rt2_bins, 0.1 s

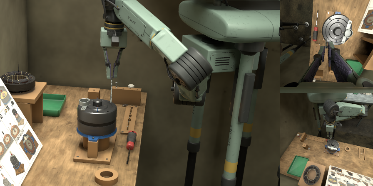R 505 -32 266, 1 0 -100, 97 -24 1, 8. Base. Camera 954 1372 768, -34 -87 -36, -94 34 6

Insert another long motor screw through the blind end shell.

0 128 128 120 128 128 128 255 128 128 128
